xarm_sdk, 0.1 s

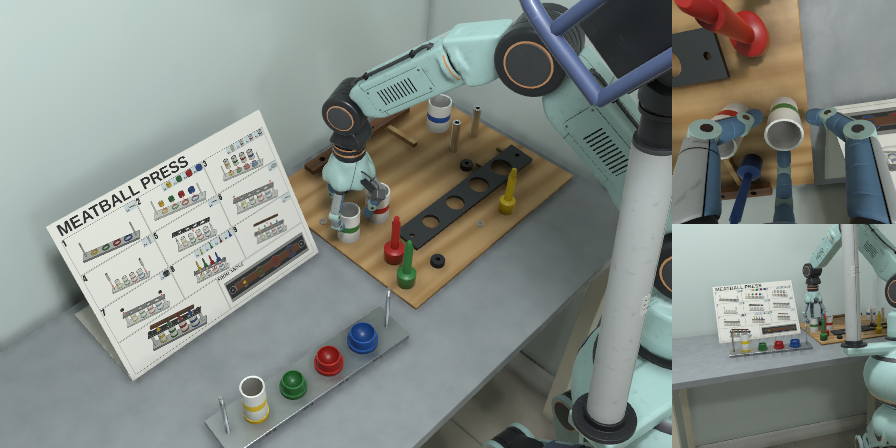R 474 274 73, -1 0 -100, 46 89 0, 55, tips 0 -36 147, 31 18 147, -30 18 147. Base. Camera -393 835 1128, 59 -36 -73, -53 -85 0
arm.set_servo_cartesian([473.9, 274.4, 73.1, -179.9, -0.3, 152.5])
arm.set_gripper_position(330)
arm.move_thumb(0.0, -35.6, 146.5)
arm.move_index(31.1, 18.3, 146.7)
arm.move_middle(-30.4, 17.6, 146.8)
base.move(0.0, 0.0, 0.0)

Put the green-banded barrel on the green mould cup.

arm.set_servo_cartesian([473.9, 274.4, 73.2, -179.9, -0.3, 152.5])
arm.set_gripper_position(273)
arm.move_thumb(0.0, -30.6, 146.5)
arm.move_index(27.1, 15.3, 146.7)
arm.move_middle(-25.4, 14.6, 146.8)
